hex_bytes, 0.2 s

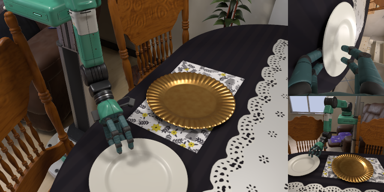R -55 634 529, 38 57 -73, 26 -82 -50, 30, tips 18 -24 147, 18 21 147, -18 21 147, -18 -24 147. Camera 670, 1 63 77, 100 -1 0

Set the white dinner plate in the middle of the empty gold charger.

8028117DC7707F57FCCC98008008008007DE8088007E0800800800800
